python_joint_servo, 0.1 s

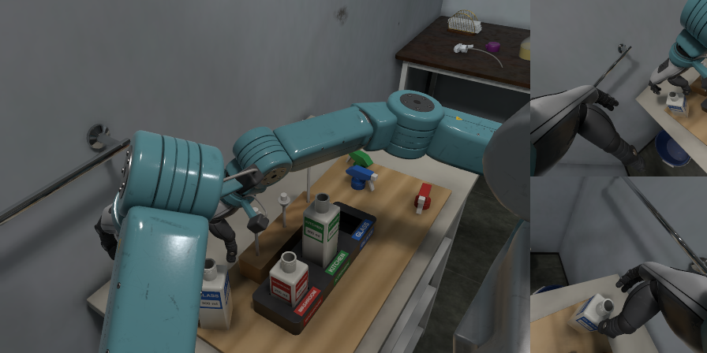R joints 111 -10 -86 63 73 -68 43, 564 173 196, 0 0 -100, 82 57 0, 70, tips 15 4 124, 21 89 125, 4 89 125. L joints 127 65 -70 110 88 -101 44, 476 317 358, 0 0 -100, -100 0 0, 96, tips 15 12 123, 21 -106 124, 4 -106 125. Torso joints 213. Base. Camera 135 484 764, 53 -58 -62, -76 -65 -4
right.servo_j([1.944, -0.182, -1.502, 1.097, 1.273, -1.179, 0.746])
right.gripper.move(0.070)
right.move_thumb(0.015, 0.004, 0.124)
right.move_index(0.021, 0.089, 0.125)
right.move_middle(0.004, 0.089, 0.125)
left.servo_j([2.219, 1.136, -1.213, 1.926, 1.544, -1.756, 0.773])
left.gripper.move(0.096)
left.move_thumb(0.015, 0.012, 0.123)
left.move_index(0.021, -0.106, 0.124)
left.move_middle(0.004, -0.106, 0.125)
torso.move(0.213)
base.move(0.000, 0.000, 0.000)

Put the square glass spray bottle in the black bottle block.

right.servo_j([1.940, -0.179, -1.506, 1.106, 1.266, -1.175, 0.749])
right.gripper.move(0.071)
